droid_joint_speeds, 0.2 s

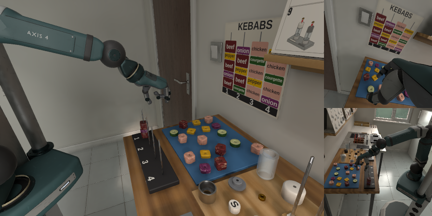R joints -50 0 112 27 32, 367 418 167, -16 32 -94, 91 42 -1, 31, tips 15 15 124, 15 79 125, 6 44 74. Torso joints 584. Base. Camera 654 -104 406, -42 81 -41, 90 43 -9

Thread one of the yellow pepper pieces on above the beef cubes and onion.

[0.12, 0.64, -0.35, -0.28, -0.06, 0.67, 0.000, 0.000, 0.000, 0.000, 0.000, 0.000, 0.000, 0.000, 0.000, 0.000, 0.000, 0.000, 0.00]
